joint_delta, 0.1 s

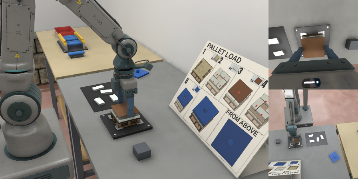R joints 9 5 4 133 -1 43 -4, 391 -31 74, 0 0 -100, -1 -100 0, 79. Torso joints 455. Base. Camera 88 -769 552, 37 81 -46, 91 -42 0

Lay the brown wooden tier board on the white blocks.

R500504500502499494501490 B500500500
